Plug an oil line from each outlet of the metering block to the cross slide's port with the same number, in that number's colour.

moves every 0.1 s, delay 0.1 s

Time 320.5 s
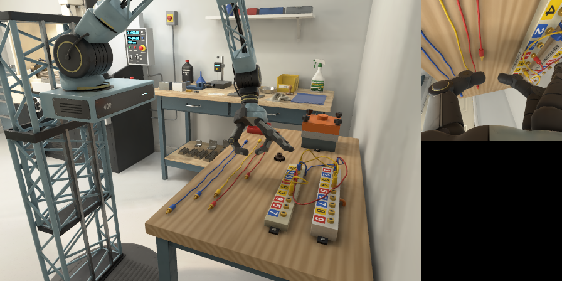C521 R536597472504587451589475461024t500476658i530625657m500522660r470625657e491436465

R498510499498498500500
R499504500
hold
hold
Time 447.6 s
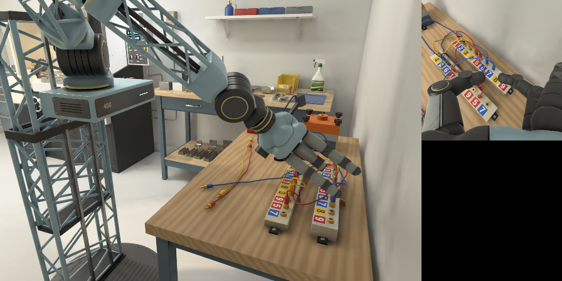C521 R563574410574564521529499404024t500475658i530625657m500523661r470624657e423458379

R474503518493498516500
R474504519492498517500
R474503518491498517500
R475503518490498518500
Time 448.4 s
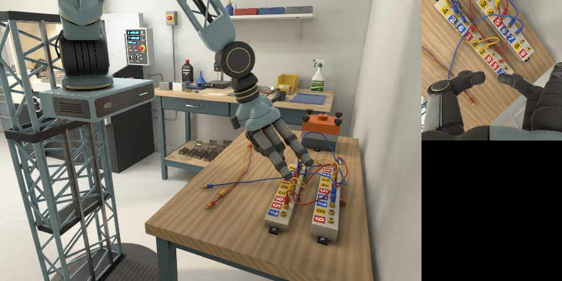C521 R539577425533594503536490407024t500475658i530625657m500523661r470624657e445420423

R476504517490499518500
R477504517490500518500
R477505518490500517500
R476506518489500517500
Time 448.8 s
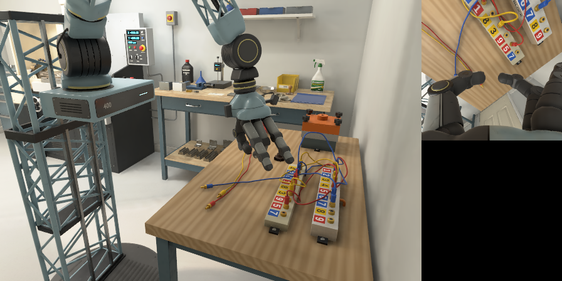C521 R528578432510599489539486409024t500475658i530625657m500523661r470624657e454416437

R475507519489500517500
R475509520489500517500
R473512520489501517500
R471515521489501516500
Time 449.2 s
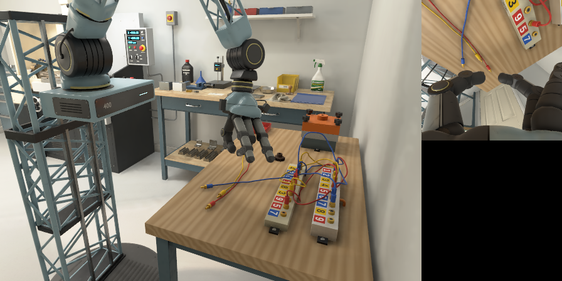C521 R516582440487596474542482411024t500475658i530625657m500523661r470624657e466419447

R471520521489501515500
R473525520490500514500
R479528516493500511500
R485528511496500507500
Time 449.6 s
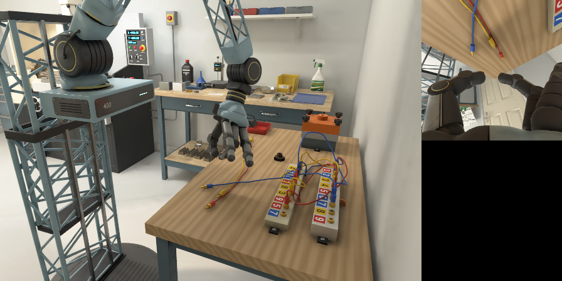C521 R505589447469587462544478413024t500475658i530625657m500523661r470624657e477426453

R490525506498501504500e523521507
R494520503
R498511502500500500500
hold
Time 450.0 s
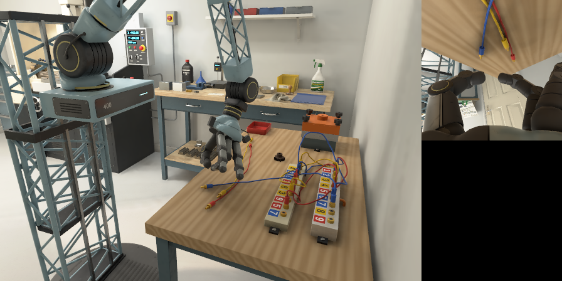C521 R500600450463583459545477414024t500475658i530625657m500523661r470624657e488435455

hold
hold
hold
hold
R499506501501502500500
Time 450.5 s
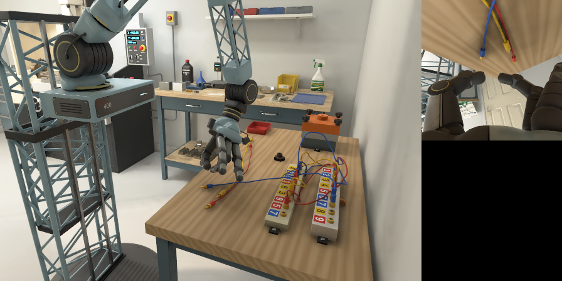C521 R500601450463583459545477414024t500475658i530625657m500523661r470624657e488436456

R499512502502505501500
R499516502503508502500
R500517503503510501500
R499518502503509501500
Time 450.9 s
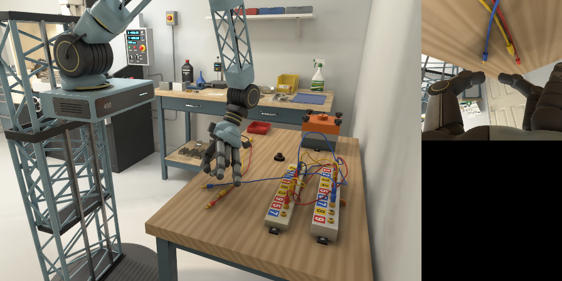C521 R500606452458584465538481410024t500475658i530625657m500523661r470624657e492442451

R499518502503508501500
R499517501502505500500
R500515500
R500511500
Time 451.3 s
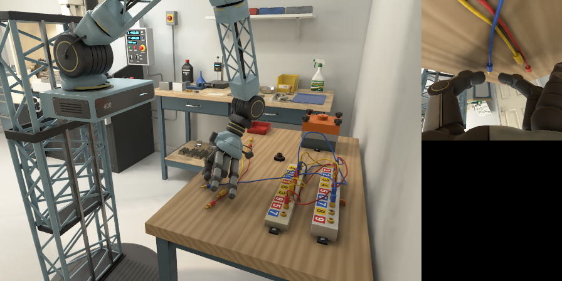C521 R499613452455584472529484406024t500475658i530625657m500523661r470624657e494447447

R500509500
R500507500
R500506500
hold
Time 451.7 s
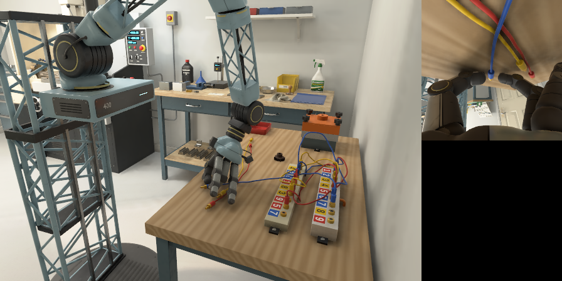C521 R499616453455585472529484406023t500476656i530625657m500523661r470624657e496450447

Rt500498503
Rt500497504
hold
Rt500498504m500498500
Rt500502503m500494500
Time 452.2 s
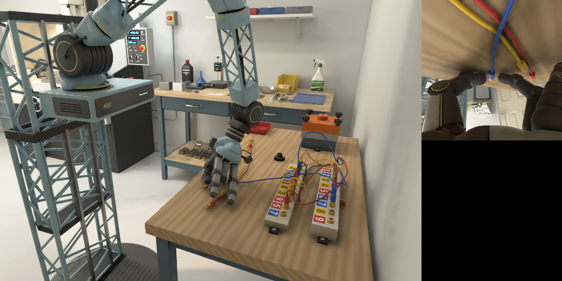C521 R499616453455585473530485406022t500477655i530625657m500523661r470624657e496450446

hold
Rt500502502m500494499
Rt500502502m500494499
Rm500495500
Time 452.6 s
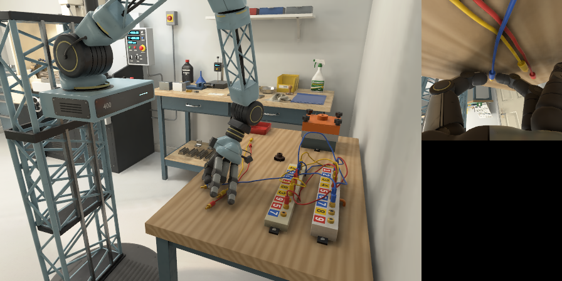C521 R499617453455585473530485406014t500480656i530625657m500516660r470624657e496450446

Rm500495500
Rt500502502m500495500
Rm500499500
Rt500500501m500495497r500499500
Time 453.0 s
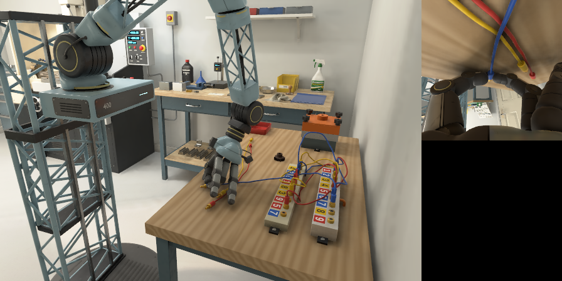C521 R499617453455585472530485406007t500481656i530625657m500512660r470624657e496450447

Rt500507498i500496503m500485491r500494505
Rt500513494i500493506m500476484r500493506
Rt500515493i500493506m500474482r500492506
Rt500516492i500492506m500473481r500492506
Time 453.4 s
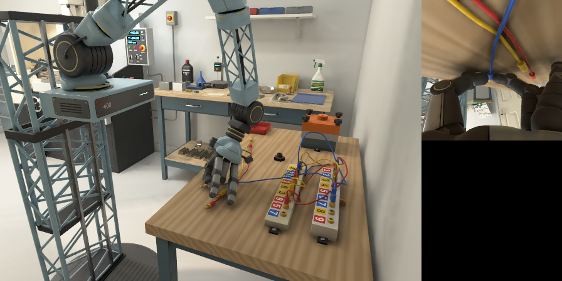C521 R499617453455585472529485406006t500482656i530619662m500511660r470618662e496450447

Ri500492506r500492506
Ri500492506r500492505
Ri500492505r500492505
Ri500492505r500492505
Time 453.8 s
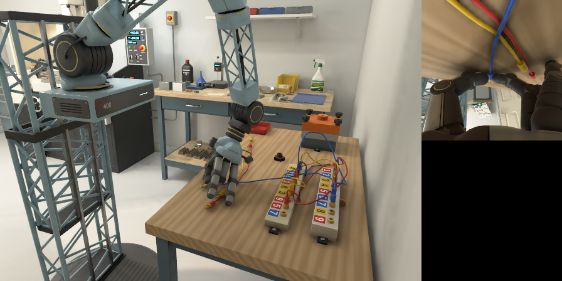C521 R499616453455585472529485406006t500482656i530612667m500511660r470608669e496450447

R500501498i500492505r500492505
R500498498i500492505r500492504
R500493499t500517491i500492505r500492504
R499489500i500492505r500494503
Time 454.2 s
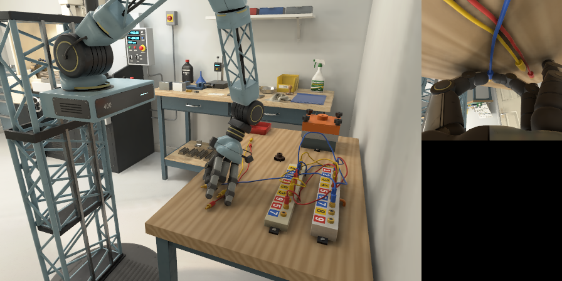C521 R499615452455585471529484406005t500482657i530606671m500510661r470599674e495449447

R499486500t500515491i500493504m500475482r500495502
R500484499t500512493i500494503m500479486r500494502
R501483500t500508495i500494503m500484490r500493503e491486502
R500484500t500507496m500487492r500497501e492487503
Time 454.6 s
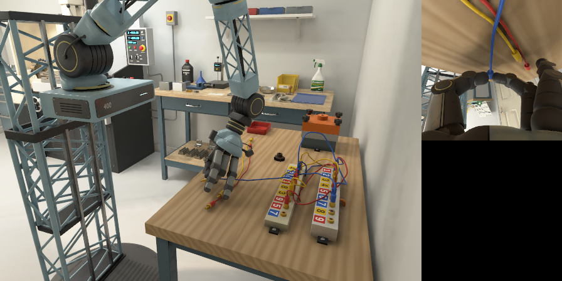C521 R499608452455585472529484406005t500482657i530598675m500511661r470592677e491444447

R500490500r500501500e495493501
Ri500499500r500503499e498498500
hold
hold
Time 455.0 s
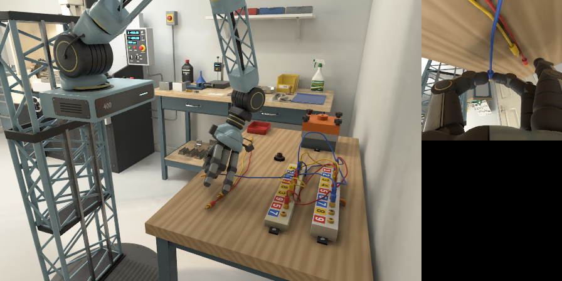C521 R499606452455585472529484406005t500482657i530595676m500510661r470593677e490442448

R500492500501500499500i500499500r500502499
R501484498502499496500
R503476495503499493500
R506472493504499491500t500508495m500486491
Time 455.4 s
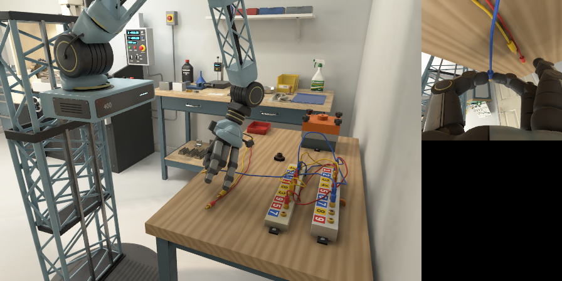C521 R500600452460588473529485406005t500482657i530594677m500510661r470594676e484435447

R510470490505499488500t500510494m500483489
R512469487506498485500t500508495m500486491r500499500
R513471486507498484500t500510494m500483489
R513475485507499484500t500512493m500480487r500501500e456471496
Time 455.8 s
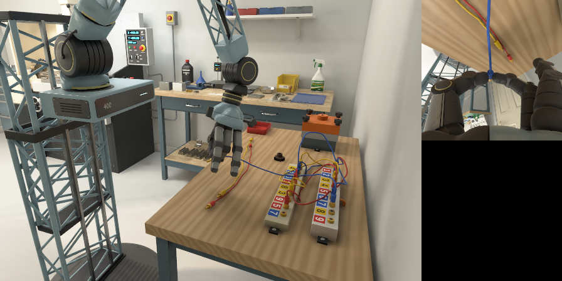C521 R506587447480596480529487405005t500482657i530594677m500511661r470593676e465420444

R515479485507499483500t500513492m500478485r500501500
R516481485507498483500t500515491m500475483
R516484484507498483500t500517489m500473480
R516487482507499483500
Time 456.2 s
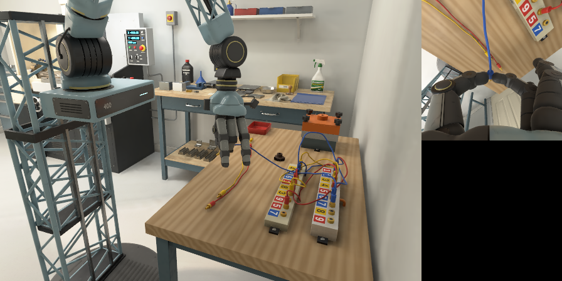C521 R512579441502599489529489405005t500482657i530594677m500510661r470595676e452413442

R517489483507499483500t500519489m500471480
R518491483507499483500
R518494482508499483500
R518496482508499483500
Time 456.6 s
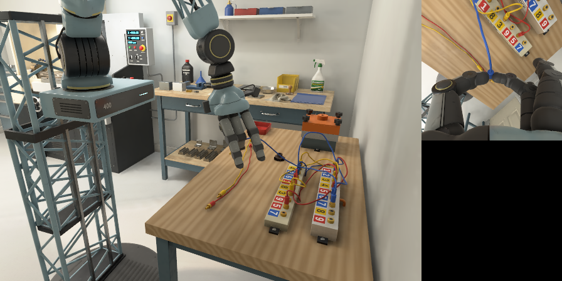C521 R521574433529596500528492404005t500483658i530594677m500511662r470595676e437411431

R519497481507499483500
R520498482507499483500
R520501482507499482500
R520503480507500482500
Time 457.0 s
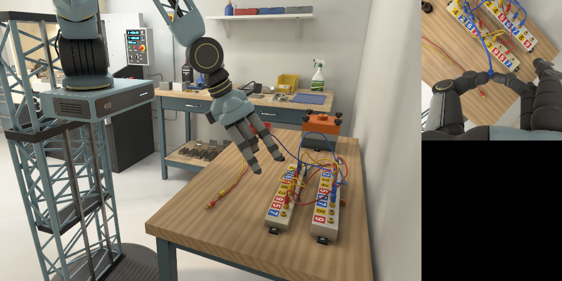C521 R530573425551585510528494404005t500483658i530594677m500511662r470595676e428419414

R521504480507500482500
R522506479507500482500
R523510478507500482500e485548450
R523515479507500483500e493550456
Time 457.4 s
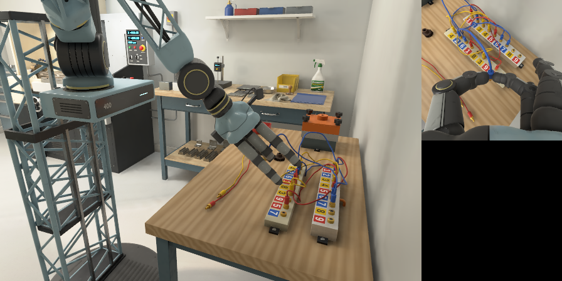C521 R538574417568571517528496404005t500483658i530594677m500511662r470595676e422430399

R521522482507500484500e499552461
R517527486506500486500e508550469
R512531490505500488500e515545476
R508534494504500490500
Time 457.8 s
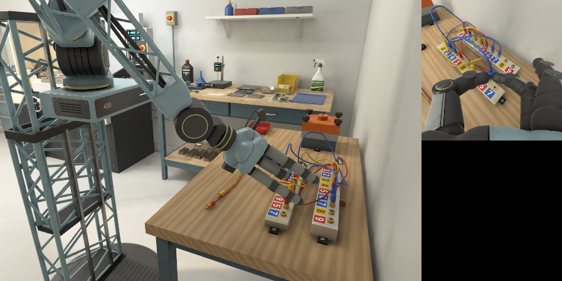C521 R547582410582553523528499404005t500483658i530594677m500511662r470595676e421451383

R504533497503501494500
R501528498501501498500
R501521500t500517488m500472480r500499500
R501515501t500514491i500497501m500477485r500497501
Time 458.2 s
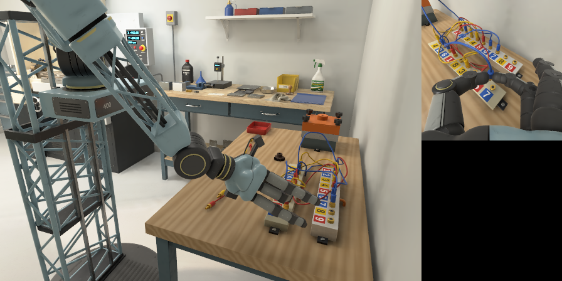C521 R549596409586546524527499404005t500483658i530594677m500511662r470594676e427469375

R500508500t500511493i500495502m500482489r500495502
Rt500509494i500497501m500485491r500497501
Ri500501500r500500501
Rr500502499
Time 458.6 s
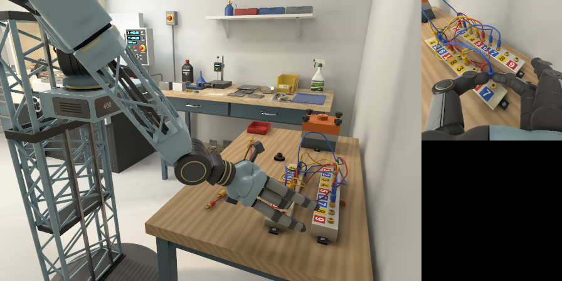C521 R549598409586546524527499404005t500483658i530591678m500511662r470591678e428470375

hold
hold
R499503497499500501500i500501499r500502499
R497505493499500502500
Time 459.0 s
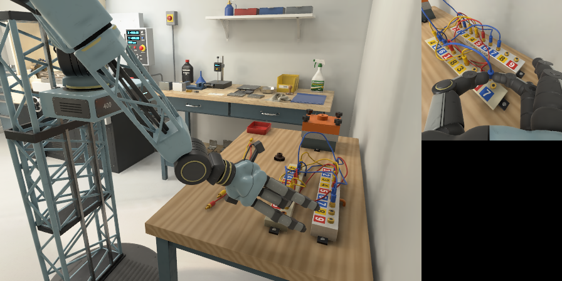C521 R549599408585547523527499404005t500483658i530593677m500511662r470593677e428470375

R498506493499500502500
R499505496499500502500e498503499
R500504499e499503499
R499501499
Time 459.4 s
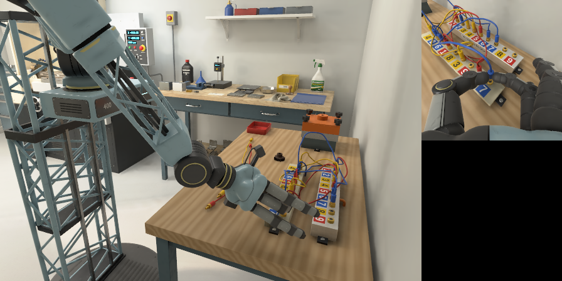C521 R548601406584549523527499404005t500483658i530594676m500511662r470594676e428471375

hold
hold
hold
R500502500
R500504500
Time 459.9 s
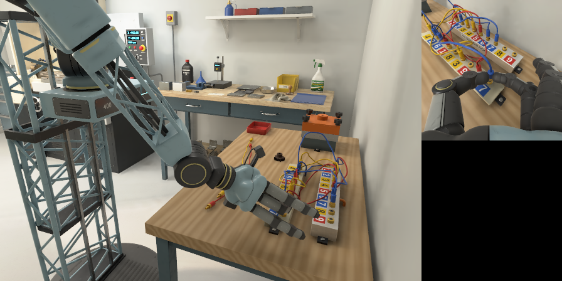C521 R548601406584549523527499404005t500483658i530594676m500511662r470594676e427471375

R501505500
R501505501
R501504501
R500504500
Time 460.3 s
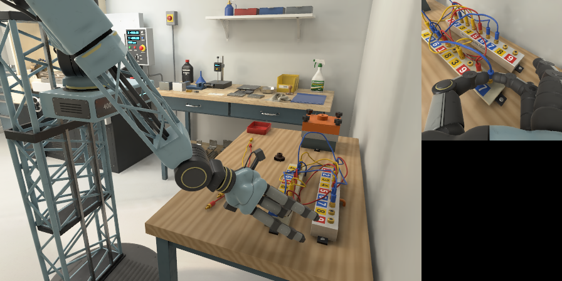C521 R548603406584549523527499404005t500483658i530594676m500511662r470594676e428473374

hold
Rt500510493i500501500m500484490r500501500
Rt500509494m500485491
hold
R500501500
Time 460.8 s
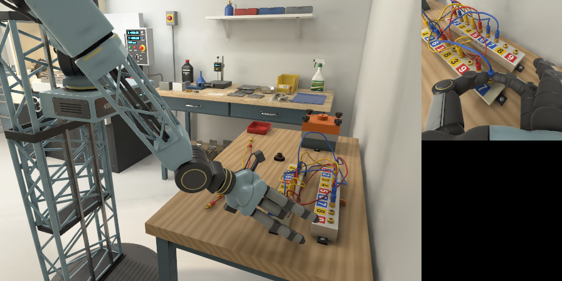C521 R548604406584549523527499404005t500483658i530595676m500511662r470595676e429473374

R500505500
R500509500
R500508500t500511493m500482489
Rt500513492m500480487
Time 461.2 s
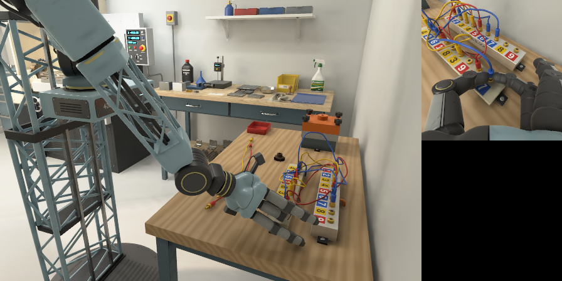C521 R548606406584549523527499404005t500483658i530595676m500511662r470595676e429475374

Rt500514490m500477484
Rt500516489m500474482
Rt500513492m500479487
Rt500504498m500492496
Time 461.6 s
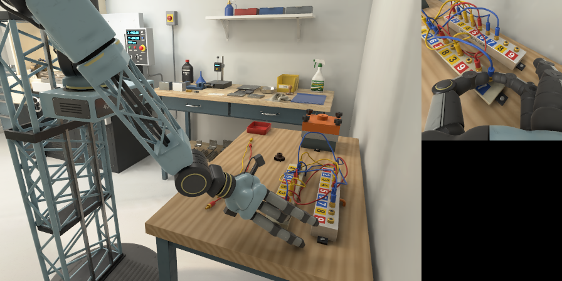C521 R548606406584549523527499404005t500483657i530595676m500511662r470595676e430475373

Rt500499500m500501500
hold
Rt500498500
Rm500502500
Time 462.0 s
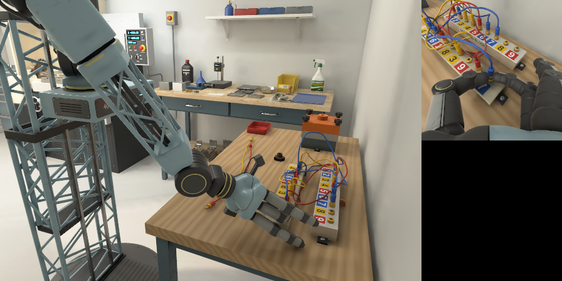C521 R548607406584549523527499404006t500482657i530595676m500511662r470595676e430475373

Rt500496500m500504500
R500499500t500494500i500512494m500508499r500512494
Rt500494500i500519489m500508498r500517491
Rt500496500i500519488r500521487
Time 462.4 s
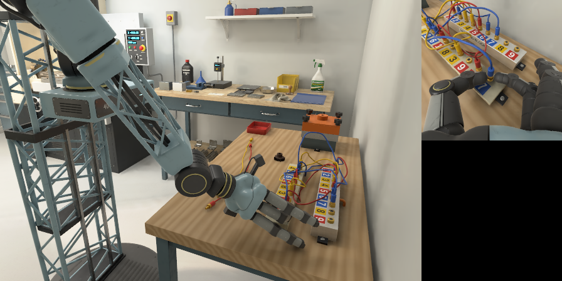C521 R548606406584549523527499404015t500478657i530601674m500516662r470600674e430475373

Rt500499500i500516489r500516489
Rt500501500i500512491r500513490
Ri500509493r500509493
hold
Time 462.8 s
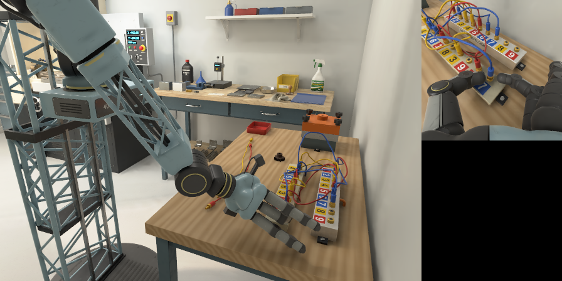C521 R548606406584549523527499404021t500476657i530620661m500521660r470621661e430475373

R500498501i500503497
R502490501r500501499
R504483501
R505482501e498486505
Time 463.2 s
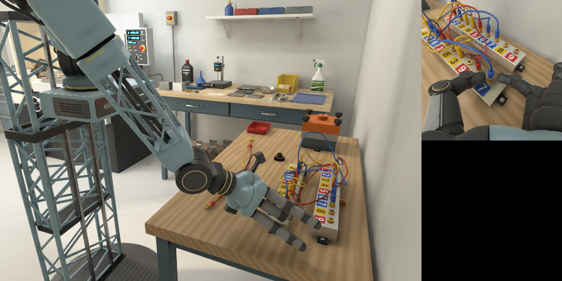C521 R549603406584549523527499404021t500477657i530624657m500521660r470624657e429472375

R505487501e498491503
R503493500e498495501
Re499498500
hold
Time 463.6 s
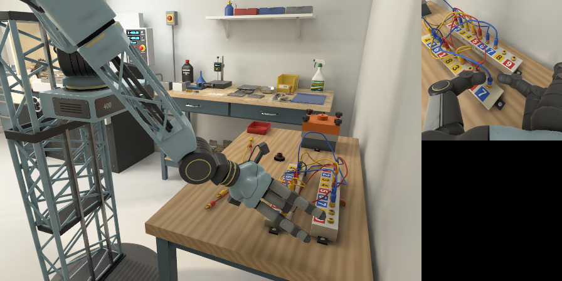C521 R550599406584549523527499404021t500477657i530624657m500521660r470625657e429469376

hold
Rt500503501m500496500
Rt500505501m500494500
hold
Rt500504500m500494500
Rt500504500m500494500
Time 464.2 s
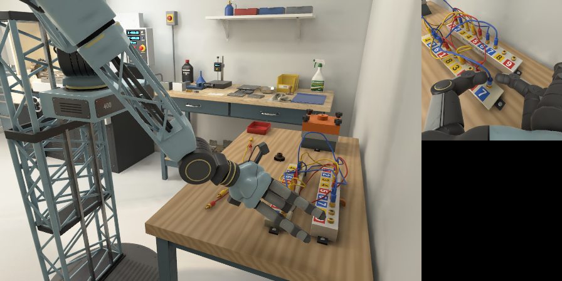C521 R550599406584549523527499404012t500480658i530624657m500516661r470625657e429469375

Rt500504500m500494500
Rt500504499m500494499
Rt500504499m500494499
R500502501t500505500m500495500
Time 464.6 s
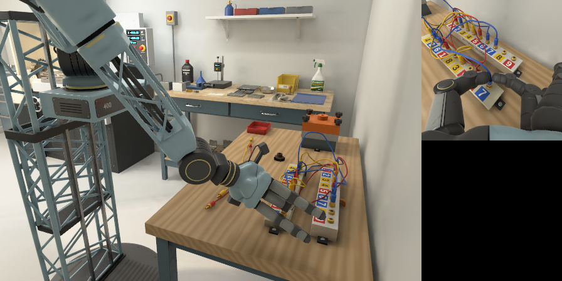C521 R550599406584549523527499404001t500485658i530624657m500509660r470625657e429469375

R500506501t500505500m500495500
R500509500t500505499m500495499
R500511499t500504497i500499501m500493496r500499501
R500513499t500510493i500496503m500483489r500496504
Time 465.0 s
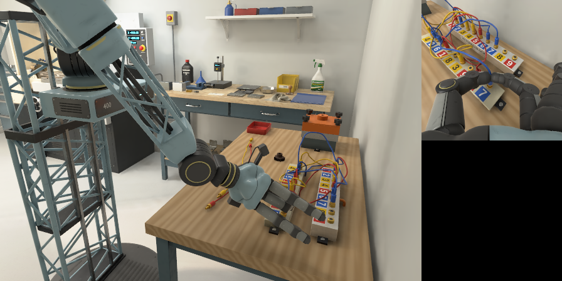C521 R550600407584549523527499404000t500487659i530624657m500507661r470625657e430470375

R500514500499500501500t500516489i500494505m500474481r500493506
R499517499t500518488i500492506m500472479r500491507e502513496
R499520498i500492506r500490507e502516495
R499522497t500517490i500492506m500473481r500493505e504516496
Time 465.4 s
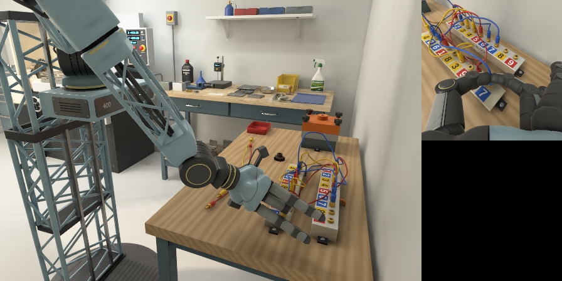C521 R551602407584549523528498404000t500488656i530619661m500506659r470617664e431472375

Ri500492505m500473482e505514497
Ri500492505r500501499
Ri500492505r500502499
Rt500517491i500494504
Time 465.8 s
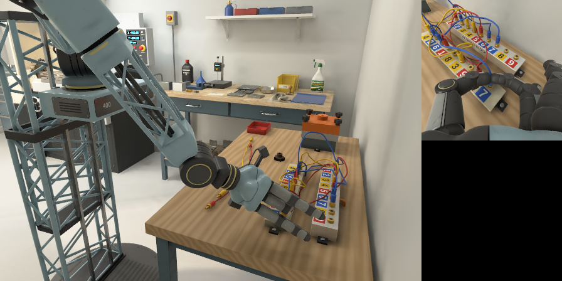C521 R551602407584549523528498404000t500488655i530609668m500506658r470606672e431472375

R498516497t500514493i500498502m500476485
R498505496t500504497i500508495m500491494r500509493
R497498496t500492502i500514491m500509501r500515488
R495495497t500488503i500515489m500516502r500514489
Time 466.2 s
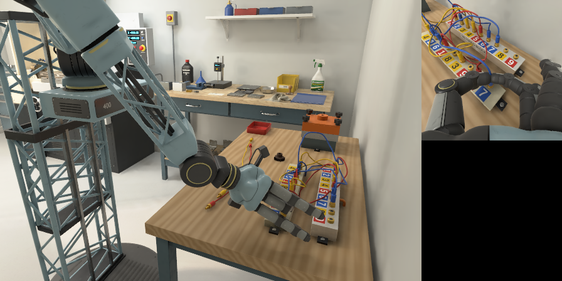C521 R550602407583550523527498404000t500487656i530606670m500506659r470607671e431471375

R492491497t500488502i500511492m500517502
R491489498t500492501i500508493m500511501
R491489498t500497500i500505496m500504500
R492490498r500504496e486494499
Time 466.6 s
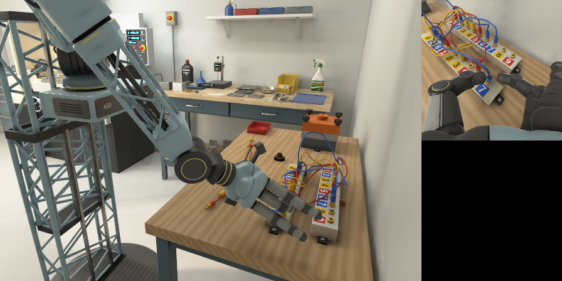C521 R547598405584550522527498404023t500476658i530622659m500522660r470616664e427467376

R493492497m500499500e486496498
R494494498t500501500e492496500
R496496499r500505496e496496501
R498498500r500506495
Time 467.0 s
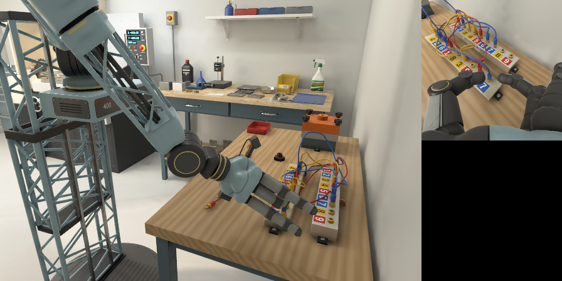C521 R544594404584550523527498404023t500476658i530625657m500522660r470615665e422464376

hold
Rr500505496
Rr500505496
Rr500505496
